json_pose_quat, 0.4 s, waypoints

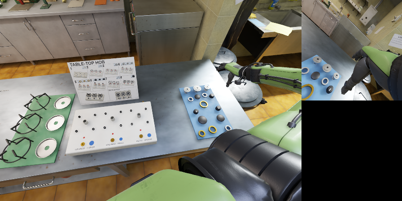R 434 -670 236, 24 -15 -96, 95 -14 26, 96, tips 15 -12 123, 21 106 124, 4 106 125, -13 107 122. Base. Head -26 54. Camera 115 -32 784, 52 -25 -81, -44 -90 0
{"arm": {"position": [0.434, -0.670, 0.236], "rotation": [0.137, 0.755, 0.640, 0.046], "gripper": 0.096, "thumb": [0.015, -0.012, 0.123], "index": [0.021, 0.106, 0.124], "middle": [0.004, 0.106, 0.125], "ring": [-0.013, 0.107, 0.122]}, "base": [0.000, 0.000, 0.000], "head": [-0.451, 0.951]}

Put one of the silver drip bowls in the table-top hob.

{"arm": {"position": [0.468, -0.669, 0.239], "rotation": [0.225, 0.796, 0.556, 0.080]}, "head": [-0.450, 0.951]}
